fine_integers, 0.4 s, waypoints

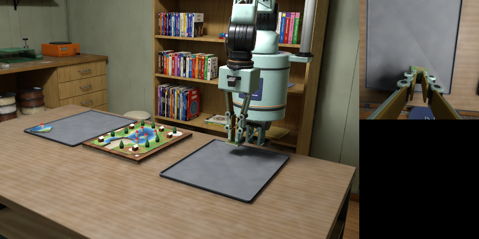R 714 182 874, 0 0 -100, -5 -100 0, 14. Camera 1838 663 1298, -81 -51 -29, -54 84 2
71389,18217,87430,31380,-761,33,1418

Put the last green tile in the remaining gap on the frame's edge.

78378,6384,89374,30673,6782,-37,0
